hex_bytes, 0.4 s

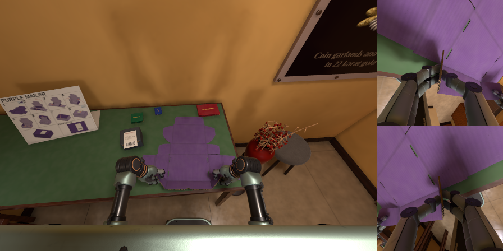R 146 751 228, -35 93 8, 82 34 -47, 0, tips 0 -5 145, 12 8 145, -12 9 147. L -147 751 228, 35 93 8, 82 -35 45, 0, tips 0 7 144, 12 -5 145, -12 -7 147. Base. Head 0 53. Camera 817, 0 80 60, 100 0 0

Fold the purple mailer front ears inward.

8CC71486D64C4D3956FFF8007EF80C8008008008007F17F58D78EE86D9AA4E66A9FFF8008088108007F480D800800800800800800800800
